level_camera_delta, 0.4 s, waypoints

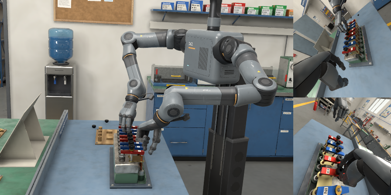R -57 543 1598, -1 100 0, -34 0 -94, 11, tips 11 35 121, 25 66 124, 6 59 122, -13 41 62. L 28 502 1264, -13 98 -11, 66 0 -75, 13, tips 16 -26 123, 25 -67 125, 6 -43 74, -13 -40 67. Base. Camera 719, 1 23 97, 100 -5 0

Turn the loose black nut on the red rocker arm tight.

R506500496500546500489t508530486i498479493m500486493r500500497 L501500499500500500501t500500500i500500500m500500500r500500500 B500500500
